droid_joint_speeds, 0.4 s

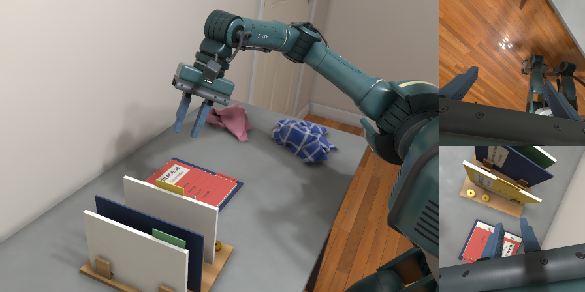R joints 116 52 -94 97 -75 79 -52, 518 -207 254, 33 26 -91, 93 10 36, 28. L joints 25 128 -2 116 133 -96 19, 273 390 295, 0 0 -100, 0 -100 0, 110. Torso joints 261. Base. Camera 531 490 645, -10 -85 -52, -99 8 7

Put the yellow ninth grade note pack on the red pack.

[0.06, -0.79, -0.14, -0.29, -0.27, 0.33, -0.94, 0.75, 0.00, 0.00, 0.00, 0.00, 0.00, 0.00, 0.00, 0.00, 0.000, 0.000, 0.000, 0.000]
